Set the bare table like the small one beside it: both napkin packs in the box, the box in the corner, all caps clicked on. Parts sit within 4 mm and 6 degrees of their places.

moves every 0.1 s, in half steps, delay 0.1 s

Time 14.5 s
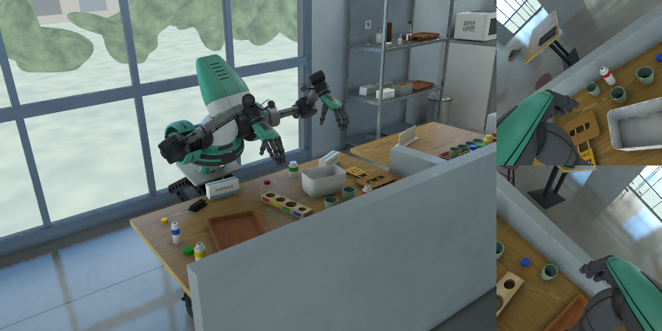C523 R512659644500600501565501424096t515488623i521606624m504606625r487607622l472604602e420646645 L582658727500600500436500577096t515512623i521394624m504394625r488393622l472396602e564661814

hold
R498490501 L498490501
R498472504499500498500e499482506 L497472502499500498500e501494489
R497454505e499466511 L495456504e502486483
R497444505e498456514 L497448505e501478479
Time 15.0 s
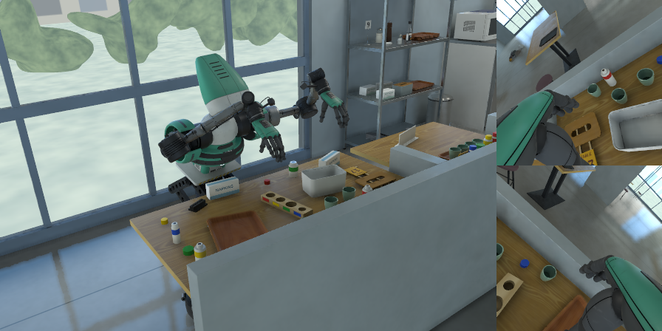C523 R512655644500600500565500424096t515488623i521606624m504606625r487607622l472604602e420644646 L582654727501600499436501577096t515512623i521394624m504394625r488393622l472396602e565661813

R497458502e500462513 L498458504e500478480
R500468497e499464511 L502468499e498480484
R503476495e496466511 L503476495e496482485
R505492496501500502500e496474508 L503490495501500502500e494490489
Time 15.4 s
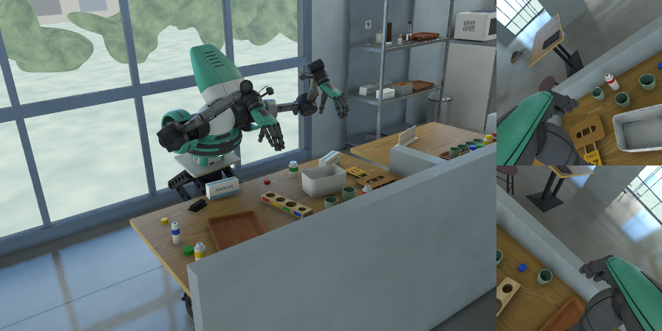C523 R511645645500600500565500424096t515488623i521606624m504606625r487607622l472604602e419635649 L581645728501600499436501577096t515512623i521394624m504394625r488393622l472396602e565656809

R503502498e498490504 L502500496e497500492
Le499504496
hold
L500498500
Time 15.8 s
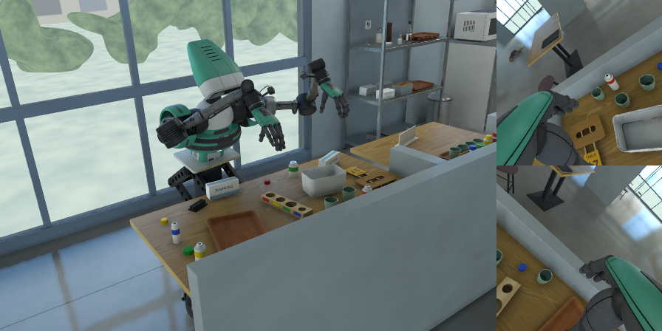C523 R512646644499600501565501424096t515488623i521606624m504606625r487607622l472604602e419632650 L582645727500600500436500576096t515512623i521394624m504394625r488393622l472396602e564655807

L498498501
hold
R498498501 Li501500500r500511501l500502501
Li502500500m501500500r500542494l502524507
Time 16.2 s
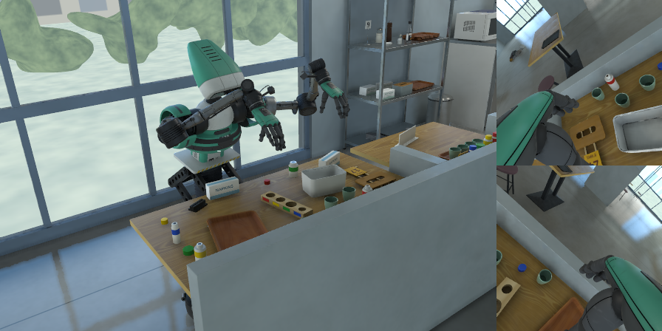C523 R512645644500600501565501424096t515488623i521606624m504606625r487607622l472604602e419632650 L582645727500600500436501577096t515512623i521394624m504394625r488393622l472396602e564655807

Li502500500m502500500r502563467l506554496
Lr503551448l507561468
Ll505539455
Ll501511465
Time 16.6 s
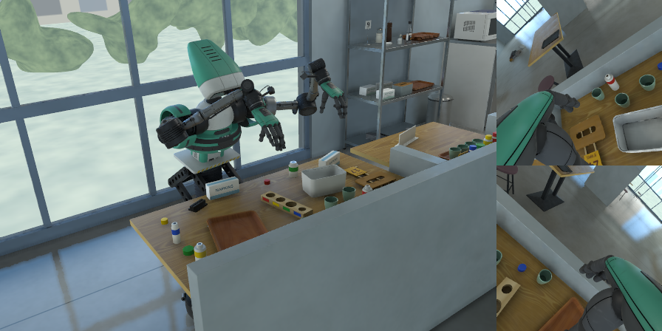C523 R512646644500600501565501424096t515488623i521606624m504606625r487607622l472604602e419632650 L582645727500600500436501577096t515512623i523394624m506394625r490460581l478459587e564655807

Ll500499484
Lr500499495l500499494
hold
Ri501500500r500489501l500498501
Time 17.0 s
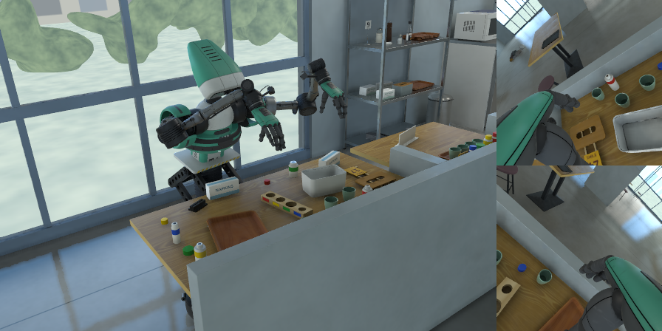C523 R512646644500600501565501424096t515488623i521606624m504606625r487607622l472604602e419632650 L582645727500600500436501577096t515512623i523394624m506394625r490460568l478461561e564655807

Ri502500500m501500500r500458494l502476507
Ri502500500m502500500r502437467l506446496
Rm502500500r503449447l507439468
Rr502477457l505461455 Ll500500499
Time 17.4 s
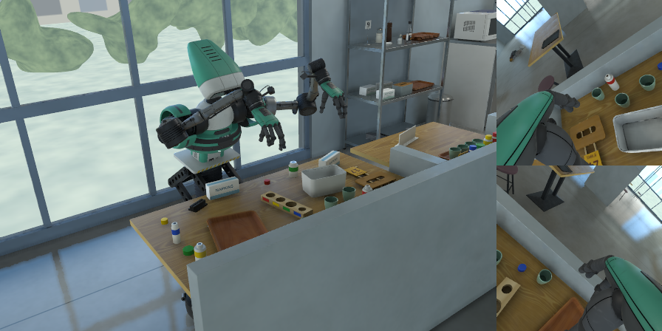C523 R512646644500600501565501424096t515488623i523605624m505606625r488550603l476563606e419632650 L582645727500600500436501577096t515512623i523394624m506394625r490460566l479461560e564655807

Rl501489465
Rr500500496l500500486
Rr500500498l501500497
Rr500500498l501500498
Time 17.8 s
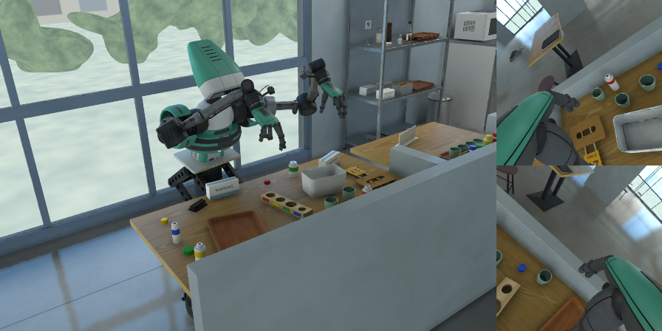C523 R512645644500600501565501424096t515488623i523606624m506606625r490539570l479538563e419632650 L582645727500600500436501577096t515512623i523394624m506394625r490460566l478461559e564655807

R505502503503500498500r500500498
R512506506508502494500r500500498
R520512510513504487500r500500498l500500498e496506498
R528516513519508482500e496506498
R534518517525510480500e499506498
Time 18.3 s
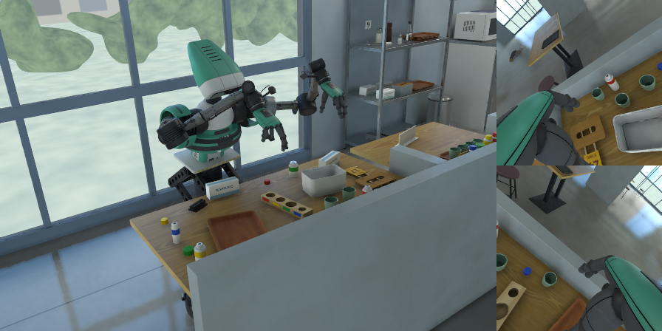C523 R515647645505600506564502423096t515488623i523606624m506606625r490539568l479538561e419633649 L582645727500600500436501577096t515512623i523394624m506394625r490460566l478461559e564655807

R542522521533512477500r500501499l500501499e499506498
R547522524539516472500e498512497
R551520529547520469500e498514497
R551516536557522469500e495514497
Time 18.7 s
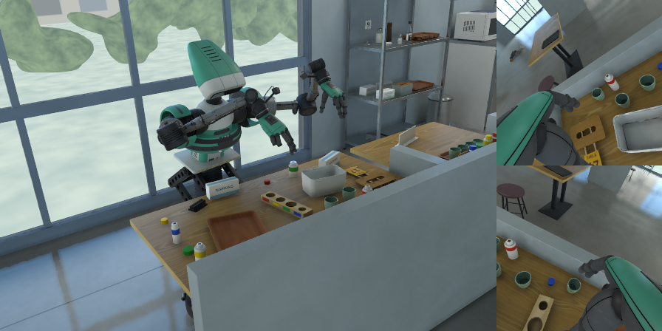C523 R524651651523593528557511418096t515488623i523606624m506606625r490540566l479539559e419635649 L582645727500600499436501577096t515512623i523394624m506394625r490460566l478461559e564655807

R548506551568520467500e492512496
R537492567576518471500e488506497
R525472574581516477500e483502498
R515458575586516481500e483502498
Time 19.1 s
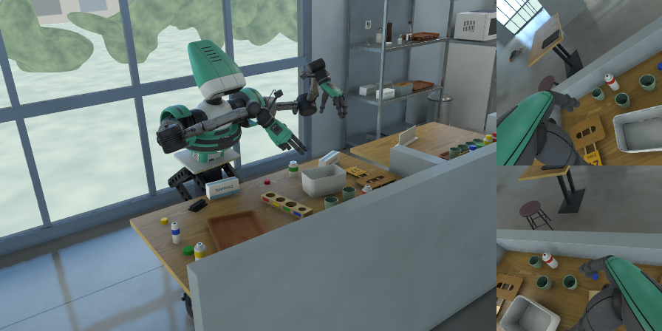C523 R536652663548562562549539422096t515488623i523606624m506606625r490540566l479539559e418637648 L582645727500600500436501577096t515512623i523394624m506394625r490460566l478461559e564655807

R512452567592518484500e480502498
R509444554598522489500e479496499
R508438537606524493500e479498499
R505438516610526498500e479500499
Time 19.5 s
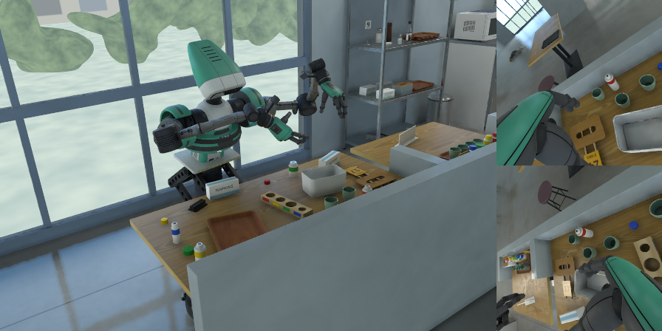C523 R540639678563506577546577456096t515488623i523606624m506606625r490540566l479539559e414636648 L582645727500600500436501577096t515512623i523394624m506394625r490460566l478461559e564655807

R505442494614530503500e482500499
R506452472617534507500e479502499
R504468454620534510500e479504499
R502484438622536514500e477500500
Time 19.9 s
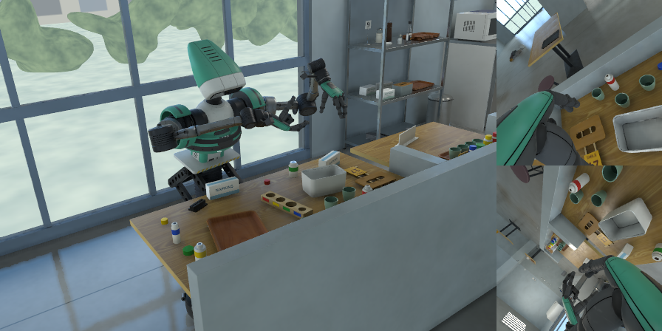C523 R542625676579453540542588520096t515488623i523606624m506606625r490540566l479539559e409636648 L582645727500600500436501577096t515512623i523394624m506394625r490460566l478461559e564655807

R503482426629540513500e486496501
R506464427636540508500
R508452433638540501500
R504458446637538497500
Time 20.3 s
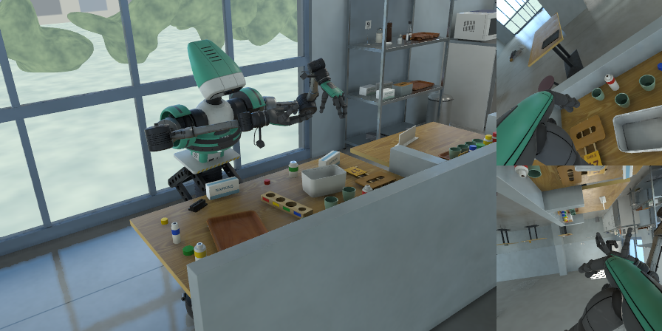C523 R543620657584458467551542576096t515488623i523606624m506606625r490540566l479539559e407635648 L582645727500600500436501577096t515512623i523394624m506394625r490460566l478461559e564655807

R498476458633536495500e517490502
R490500465627536497500e518486504
R485520471621536499500e515486503
R478540479614538500500e514494502
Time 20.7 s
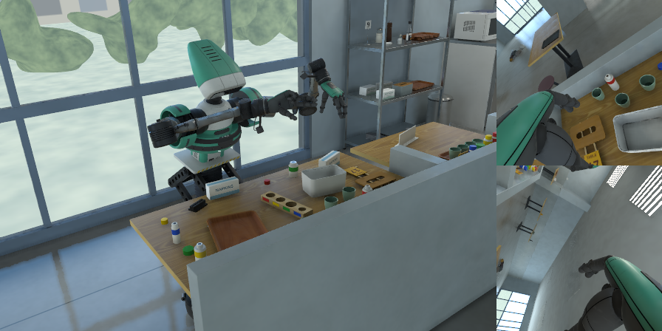C523 R543617645568515428572465560096t515488623i523606624m506606625r490540566l479539559e410631649 L582645727500600500436501577096t515512623i523394624m506394625r490460566l478461559e564655807

R475554484604542503500e513500500
R469568486592544507500e513502500
R461588485582546514500e507504499
R452598484572546520500
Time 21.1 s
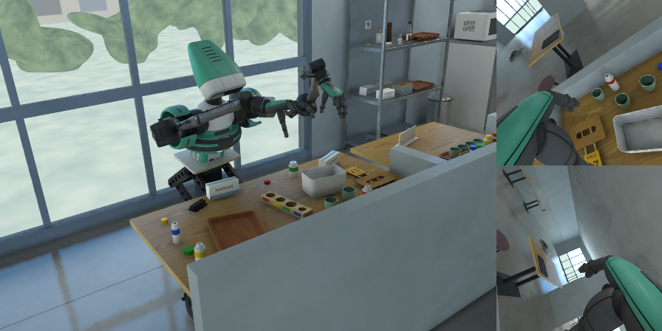C523 R536632642546570445582443496096t515488623i523606624m506606625r490540566l479539559e413631649 L582645727500600500436501577096t515512623i523394624m506394625r490460566l478461559e564655807

R447600488563544522500
R448592495553540522500
R450576501543536522500
R454562506536532520500
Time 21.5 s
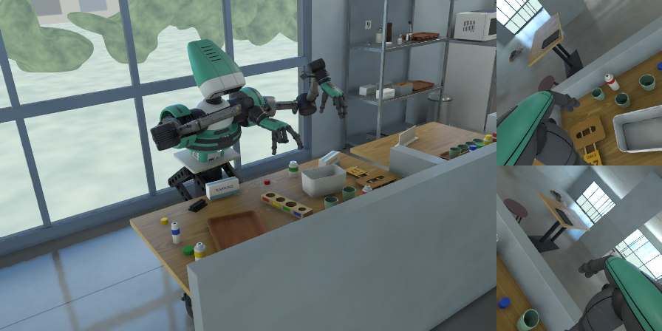C523 R524654641520595476579470446096t515488623i523606624m506606625r490540566l479539559e413635648 L582645727500600500436501577096t515512623i523394624m506394625r490460566l478461559e564655807

R461548508529526518500
R466538509522520516500
R475528507517516512500
R484516505512510509500
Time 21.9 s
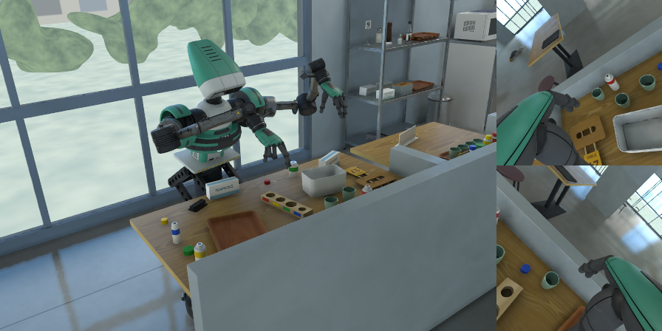C523 R514666643504600496568495427096t515488623i523606624m506606625r490540566l479539559e413637648 L582645727500600500436501577096t515512623i523394624m506394625r490460566l478461559e564655807

R492506503504504505500
hold
R501498502500500500500
hold
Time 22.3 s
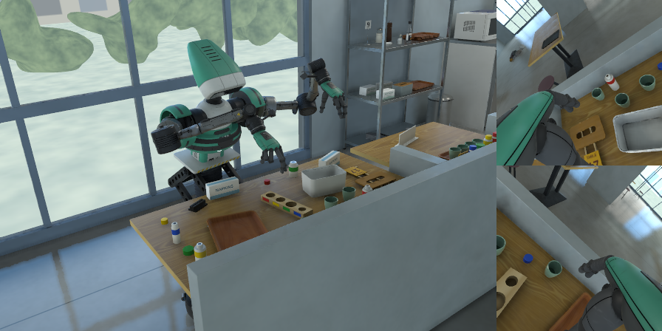C523 R512668644500600501565501424096t515488623i523606624m506606625r490540566l479539559e413637648 L582645727500600500436501577096t515512623i523394624m506394625r490460566l478461559e564655807

R500500500
B500501500
B500506499
B500514498
B501522497
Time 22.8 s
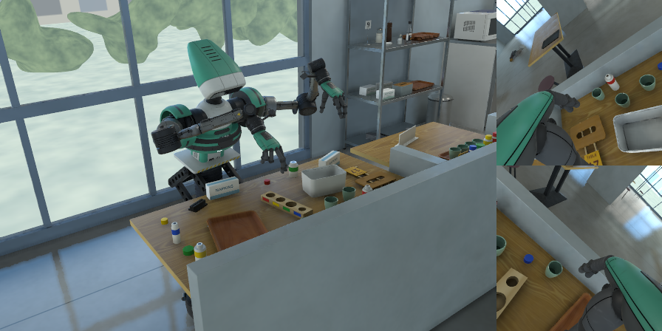C523 R512668644500600501565501424096t515488623i523606624m506606625r490540566l479539559e414637649 L582644727501600500436501577096t515512623i523394624m506394625r490460566l478461559e565655808

B501529496
B501535494
B501541493
B501547493
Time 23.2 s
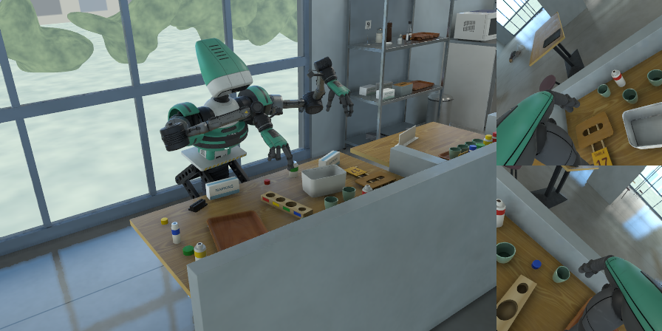C523 R520668651500600501564501423096t515488623i523606624m506606625r490540566l479539559e422637656 L591645733500600500437501577096t515512623i523394624m506394625r490460566l478461559e575655813

B501552492
B502556492
B502559491
B502562491
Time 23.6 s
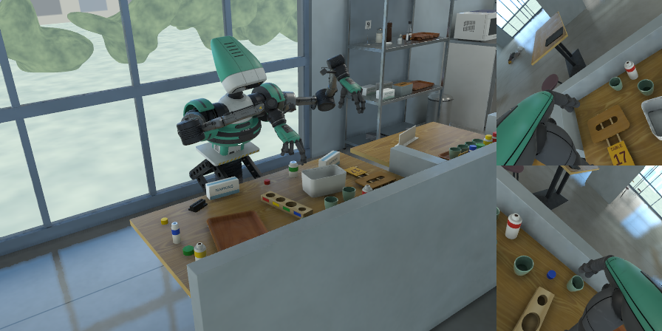C523 R535668663500600501562501421096t515488623i523606624m506606625r490540566l479539559e436637671 L608645743500600500439501579096t515512623i523394624m506394625r490460566l478461559e593655824

B502563490
B502564490
B502564490
B501563490
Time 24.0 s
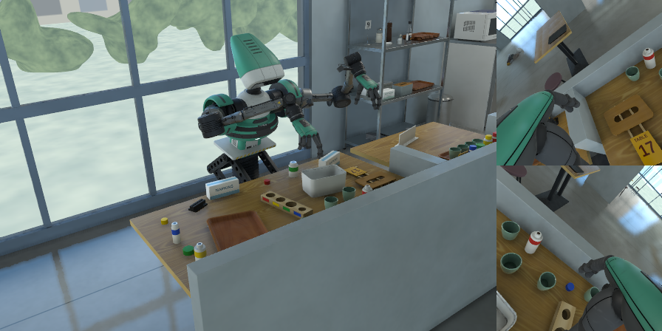C523 R554668677500600501559501420096t515488623i523606624m506606625r490540566l479539559e455637688 L629645755500600500441501581096t515512623i523394624m506394625r490460566l478461559e616655836

B501561491
B502559491
B502555492
B501550492
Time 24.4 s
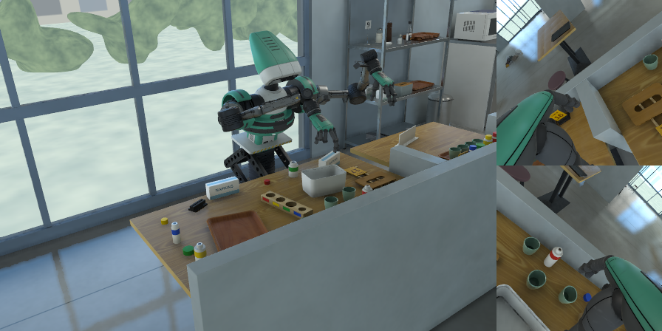C523 R572668691500600501557501418096t515488623i523606624m506606625r490540566l479539559e474637704 L649645767500600499443501582096t515512623i523394624m506394625r490460566l478461559e639655848

B501545493
B501539494
B501533495
B501526496
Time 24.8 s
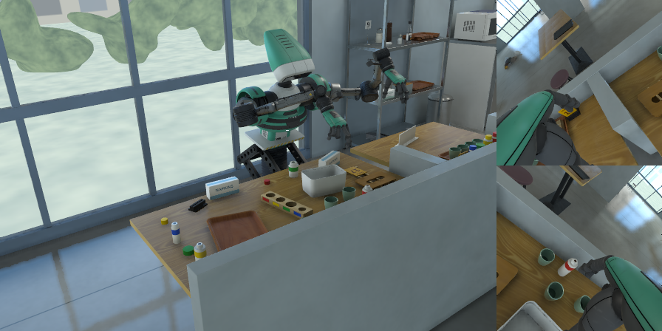C523 R587668700500600501555501417096t515488623i523606624m506606625r490540566l479539559e488637716 L665645775500600499445501584096t515512623i523394624m506394625r490460566l478461559e657655856

B500519497
B500511499
hold
hold
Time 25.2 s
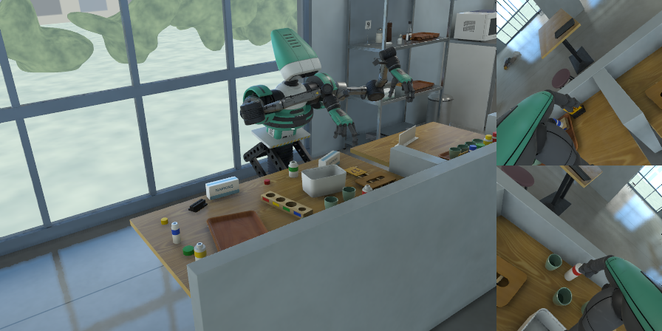C523 R593668704499600501555501416096t515488623i523606624m506606625r490540566l479539559e495637721 L673645778500600499446501584096t515512623i523394624m506394625r490460566l478461559e664655860

hold
hold
hold
R501498502
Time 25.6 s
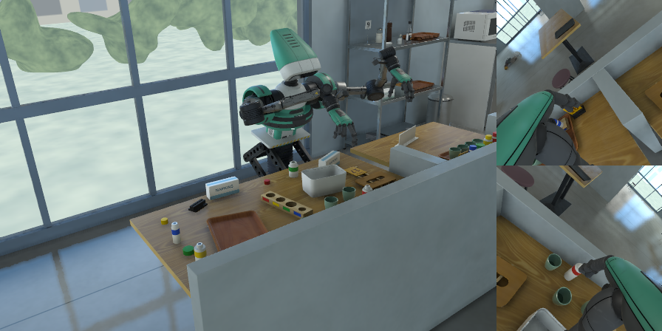C523 R592668704500600501555501416096t515488623i523606624m506606625r490540566l479539559e495637720 L672645778500600500446501584096t515512623i523394624m506394625r490460566l478461559e664655859

hold
hold
R494472499t500503501i500494501m500497500 L476510488t500497501i501506501m500503500
R486448498t500509501i500488501m500491500 L453524476499502498500t500491501i501512501m500509500
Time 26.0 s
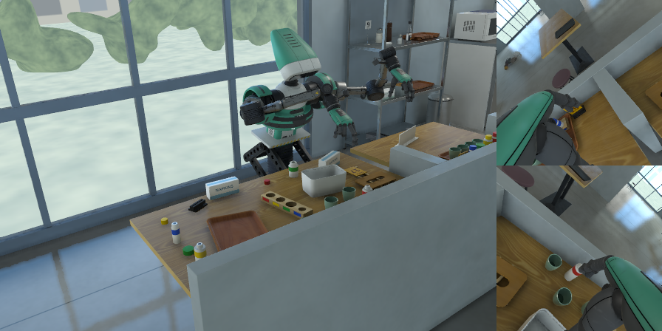C523 R593668704500600501555501416096t515488623i523606624m506606625r490540566l479539559e495637721 L672645778500600499446501584096t515512623i523394624m506394625r490460566l478461559e664655860

R458452495499498498500t500512501i501486501m500488500 L432536465496506498500t500488501i500514501m500512500
R430472491499494498500t500511500i501488500m500488500 L418542457496506498500t500489500i500512500m500512500
R409498487499494498500t500511500i500489500m500488500 L410544453496506498500t500489500i500511500m500512500
R401520486499492498500t500513500i500489500m500488500e394520524 L410544453t500487500i500511500m500512500
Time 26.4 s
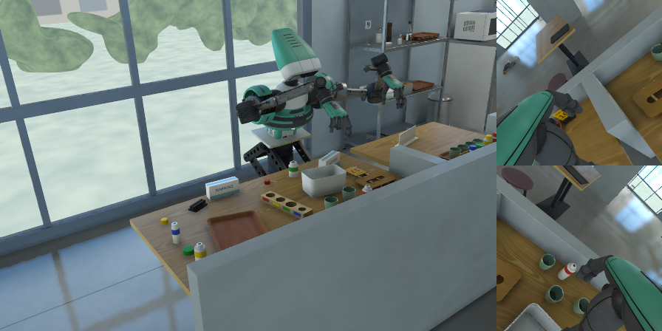C523 R584659703501600500556500417078t515500624i524590626m506594625r490540566l479539559e487636722 L659652771502600497448503586078t515500624i524410626m506406625r490460566l478461559e664659855

R401530486499492498500t500514500i500488500m500488500 L413546454497504500500t500486500i500511500m500512500
R401530486499494498500t500512500i500489500m500488500 L413544454496506498500t500488500i500512500m500512500
R399530488499494498500t500510500i500495500m500489500 L412544455496506498500t500490500i500512500m500512500
R399528488499492498500t500502500i500496500m500495500 L413544456496506498500t500491500i500513500m500512500
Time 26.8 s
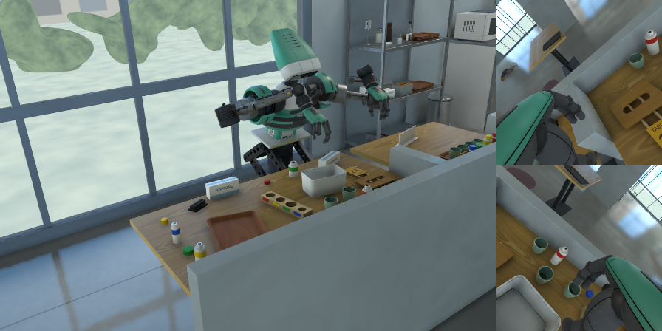C523 R563665700502600499560498420048t515515624i524576626m506579625r490540566l479539559e464641728 L639662760503600495452506587048t515485624i524424626m506421625r490460566l478461559e663664844

R398528486499492498500t500502500m500496500 L413546454496506498500t500491500i500506500m500512500e480518439
R399530485499492498500t500499500m500499500 L413546454497506500500t500490500i500505500m500505500
R401530486498492497500t500507499i499496499m500496499r500500499l500500499 L414544455497506500500t500498500m500502500
R401530486498494497500t500502500i500500499m500499500r500500499l501500500 L414546455496504498500t500494498i499507498m500504498r500500499
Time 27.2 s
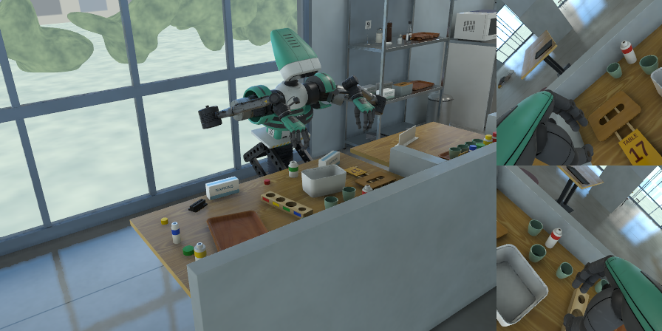C523 R540671696504600497565495424039t515519624i524572626m506572625r490540566l479539559e444646744 L620672750503600492456509589024t515474625i524435626m506435625r490460566l478461559e659668830

R398528486497494500500t500504499i500498499m500498499 L413546454496504498500t500499500i500501500m500503500r499500500
R398528486497494500500t500499500i500502500m500501500r500500501l500500501 L412546455496506498500t500494499i500503499m500502499
R399530485499494498500e465512578 L414544455496506498500t501486496i499506498m500505498r500500498l501499498
R399530485499492498500e475516568 L414544455496506498500t500500501i500498500m501500500r501500500l501500500e453510446
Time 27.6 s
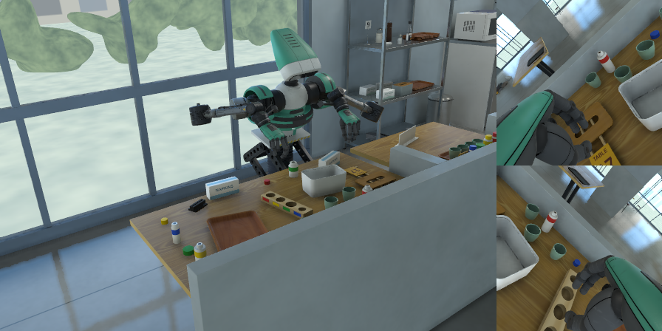C523 R518678693506600495569493428033t515523624i524570625m506570625r490540566l479539559e432648763 L601682740504599490459511591017t515470624i524439625m506437625r490460566l478461559e650673815

R399528485498492497500e481516563 L413546454496506498500t500499500i500499500m500501500e449508448
R399528485498492497500i500500501e485512555 L413544456496506498500t499507503i501495502m500497502r500500501e445510449
R399532485499492498500e492512545 L413546456496506498500t500503501e442514452
R399530485497494500500e494512535 L417542456496504498500
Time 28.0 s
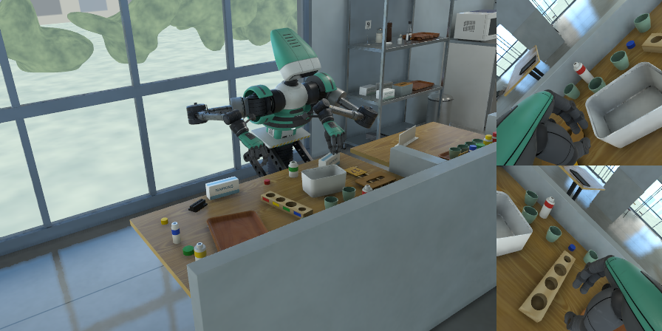C523 R496684690509599494572490432035t515522624i523572625m506571625r490540567l478539560e427651777 L582692730506599487463514592012t515466624i523439625m506439624r491460566l479461559e638676803

R399528485497494500500e497514525 L433536463497504500500t500501500
R401528486497492500500e498514520 L450526475497504500500
R401530486497492500500e500518510 L475514487
R401530486499492498500
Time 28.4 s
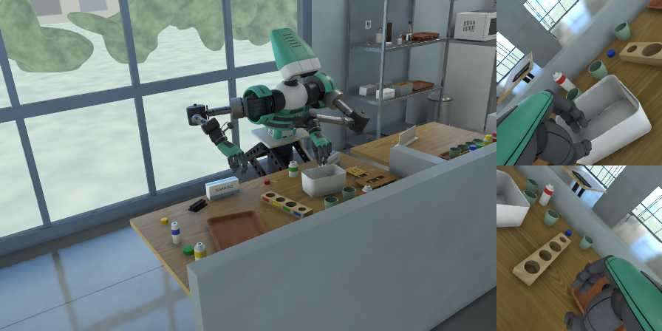C523 R474691686510599493576488436035t515522624i523572626m506571625r490540567l478539560e426655783 L567700722507599485467516593017t515469624i524437626m506437625r490460566l479461559e627677795

R399532485499492498500 L500502500498500501500
R399528485496494498500
R398530486497494500500
R402534485497492500500
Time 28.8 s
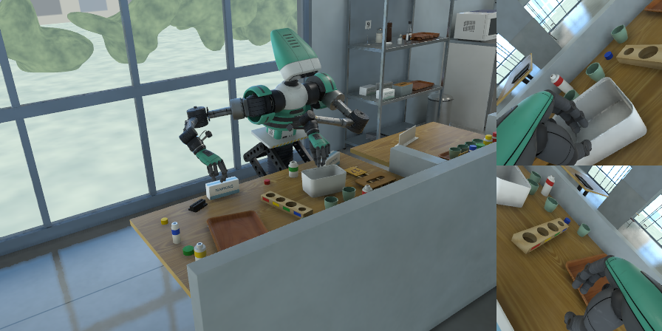C523 R452698683513599492579485440035t515522624i523572626m506571625r490540567l478539560e427657782 L566700721506599484467517593017t515469624i524437626m506437625r490460566l479461559e626678795

R416552487497494500500
R433566489497496500500
R457566493
R480554498
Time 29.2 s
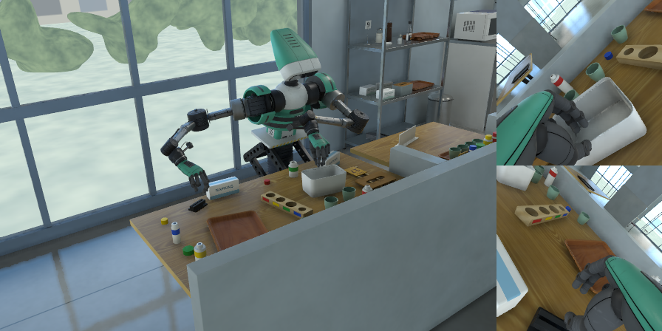C523 R433708680515599491581483444035t515522624i523572626m506571625r490540567l478539560e428659774 L566700721506599484467517593017t515469624i524437626m506437625r490460566l479461559e626678795

R496530501
R500510500
hold
hold
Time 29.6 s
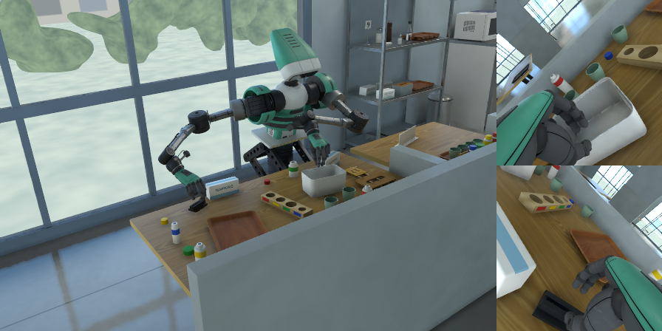C523 R431716680514599491582483445035t515522624i523572626m506571625r490540567l478539560e429660772 L566700721506599484467517593017t515469624i524437626m506437625r490460566l479461559e626678795

hold
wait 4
R498514507 L498516504
R496528511501498502500 L497534505500502503500
R495532506 L498542504
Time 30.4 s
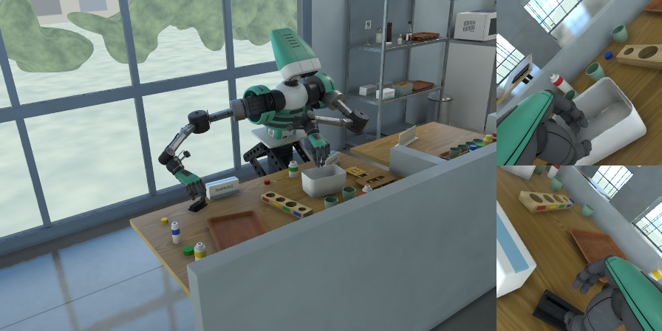C523 R430717680514599491582483445035t515522624i523572626m506571625r490540567l478539560e429660772 L566702721506599484467517593017t515469624i524437626m506437625r490460566l479461559e626678795

R498528501 L501536502
R500518500 L500522500
hold
hold
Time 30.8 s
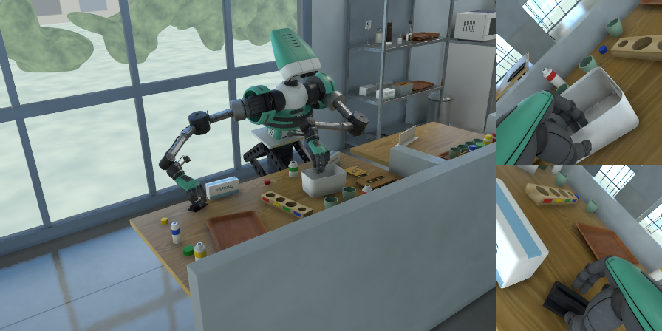C523 R430723681513599491582484445035t515521624i523572626m506571625r490540567l478539560e430661771 L565709722505599484467517593017t515469624i524437626m506437625r490460566l479461559e627682797

Rt500502501i500496500m500498501 L500500500t500497500i500504500m500503500
Rt500504501i500494500m500496501 Lt500495500i500506500m500505500
Rt500504500i500494499m500495500 Lt500495500i500507500m500505500
Rt500506500i500494500m500494500 Lt500495500i500507500m500505500
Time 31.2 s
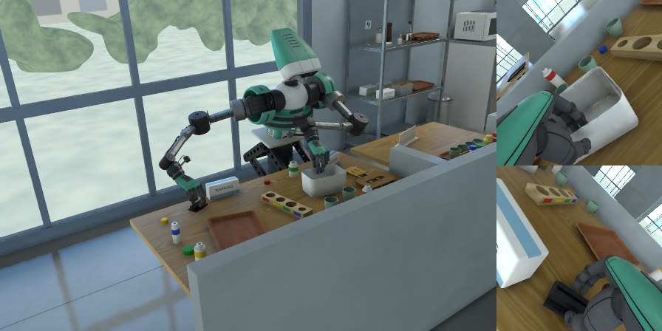C523 R430723681513599491582484445030t515524625i523567626m506569626r490540567l478539560e430661771 L565709722505599484467517593010t515466624i524442626m506441626r490460566l479461559e627682797

Rt500505500i500494500m500494500 Lt500495500i500507500m500505500
Rt500505500i501500500m500495500 Lt500495500i500503499m500505500
Rt500505499i500498499m500498499r500500499 Lt499500500i499501499m500505500
Rt501510497i499495498m500497498r500500497l501500498 Lt501488495i497509496m500505497r500500499l500500499
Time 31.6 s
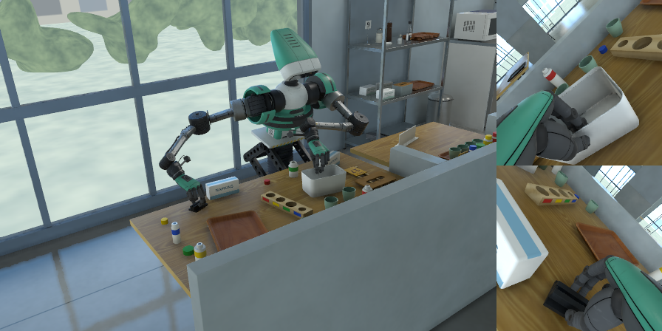C523 R430723681513599491582484445025t515525625i524565626m506565626r490540567l478539560e430661771 L565709722505599484467517593001t515462625i524447627m506446626r490460566l479461559e627682797

Rt501515496i499492498m500494497 Lt503474488i497513494m499509493r500500497l500500498
Rt501515496r500500497l501500497 Lt505464481i496516492m499512491l501500497
R500498500t501517496i499491498m500493498r500500497 L500494500t505465482i496514493m499512493r500500497
R500474500t501516496r500500497l501500498 L500470500t506466483i496512494r500500497l501499497
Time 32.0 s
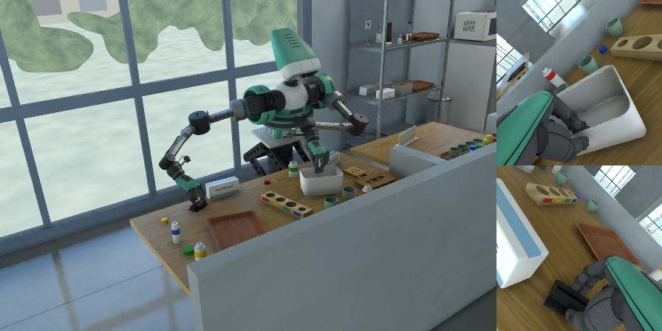C523 R430723681513599491582484445024t515526625i524564625m506565625r490540563l479539557e430661771 L565709722505599484467516593000t513462624i524452625m507447624r490460563l479461557e627682797

R507450499t502517495i499493498m500493497r500500497l500500498 L500440500i495510495m497514492r500500497
R529446492497504500500t501514496i499492498m499492497r500500497l500500498 L509414498499500498500t509466483m498516491r500500497l500500498e502462483
R556454481497506500500 L524402492497498500500t508469484i494513494m497517490r500500497l500500498e508452484
R579472474498506497500r500501497l500501498e499502508 L548412480497496500500i497516492m495518489l500500498
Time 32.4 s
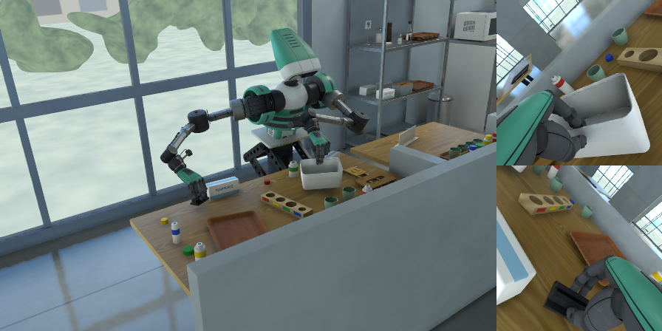C523 R434714680513599490581484444020t515528624i524562625m506563625r490540560l479540555e429660774 L567695721505598483467517593000t511459623i522449626m509445626r490460560l479461554e627678795

R595488469498508497500 L572432472497496500500t510471485r500499498l500499498
R600496465498508497500 L589452464496494498500
R601496467496508495500m500493498r500501499l500501498 L596464463496494498500
R599496468496508495500 L599474464496494498500t512471485r499499499l500499499e537482524
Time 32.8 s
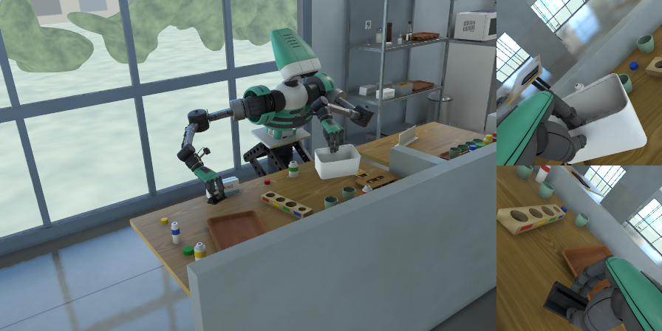C523 R455712672514598488578481440020t515528624i524562626m506563625r490541557l478541553e429659774 L583682714507598482464519591000t511459623i522448626m506445625r491459558l479460552e633671796

R599496468495508497500 L597476462494494499500e534482524
R599496468495510497500r499501499 L599474464493494498500e530484522
R598498466498510497500 L601474470495494497500r500499499l500499500e529486521
R600496465498508497500 L601470477495492497500e530486522
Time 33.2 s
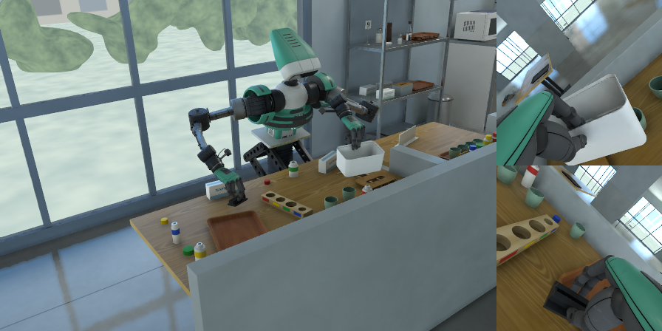C523 R477711665516597484573478435020t515528624i524562626m506563626r490542556l478541551e430656768 L605677706509597479460523589000t512459623i522448626m506445625r490459557l478459551e640667801

R598496466495508497500 L603468486493492498500e530486525
R598494466495508497500 L600466498493492498500
R599494468495508497500 L591466510493492498500
R599496468496508498500 L570474511496494498500
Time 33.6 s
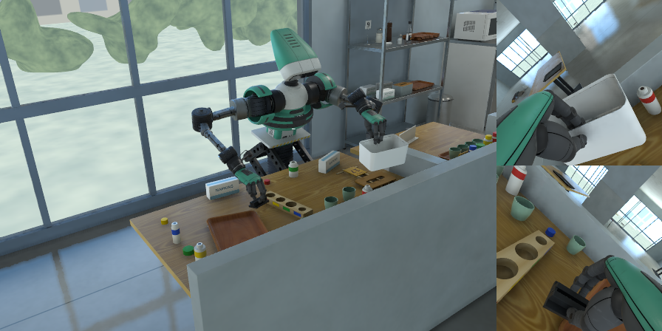C523 R499711657517597481568474432020t515528624i524562626m506563626r490542556l478541551e435653757 L627670704512596476455527585000t512459623i522448626m506445625r490458556l478458551e646664806

R598496466496508498500 L551482511496496498500
R597496465496510495500 L552488515496494498500t512471485r500499499
R598498466496510495500 L566494520496492498500
R598496466496510498500 L570520521495494497500
